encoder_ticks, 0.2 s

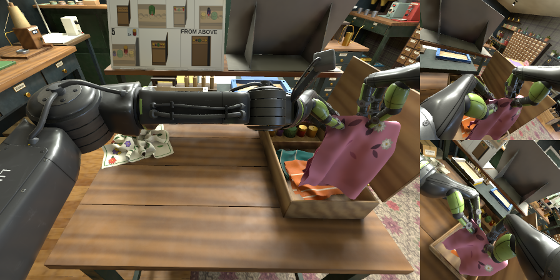R joints 137 74 -110 108 96 -75 23, 455 -324 305, 1 0 -100, 98 22 1, 0, tips 13 34 123, 21 47 125, 7 48 126, -13 47 122, -28 49 109. L joints 101 0 -92 89 47 -36 131, 466 -272 294, -11 -87 -48, -99 14 -3, 1, tips 15 -34 125, 21 -49 125, 6 -50 127, -12 -47 121, -28 -88 110. Torso joints 357. Base. Head 0 40. Camera 108 11 539, 76 -1 -65, 0 -100 1
3604,2886,797,3282,3138,1200,2311,0,13,34,123,21,47,125,7,48,126,-13,47,122,-28,49,109,3195,2053,1001,3057,2580,1635,3533,1,15,-34,125,21,-49,125,6,-50,127,-12,-47,121,-28,-88,110,357,0,0,2048,2048,2504

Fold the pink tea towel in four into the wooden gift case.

3582,2892,796,3270,3150,1225,2268,0,18,60,112,19,32,117,5,38,121,-13,46,122,-28,49,109,3164,2037,1010,3080,2468,1551,3604,0,19,-66,110,19,-32,118,5,-39,121,-12,-47,121,-27,-89,110,357,0,0,2048,2048,2504
